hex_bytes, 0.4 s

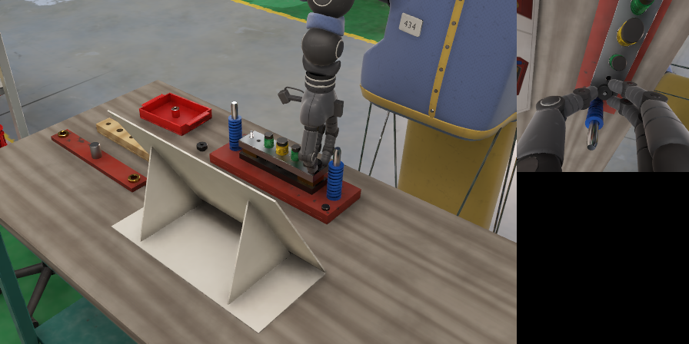R 116 703 1036, 0 100 1, 43 -1 90, 15, tips 0 -19 176, 15 18 178, -15 18 177. Camera 1651, -1 58 82, 100 1 0

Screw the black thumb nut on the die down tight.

80A8077F880D7FDD12FFC8007ED80D80080C80080080780C
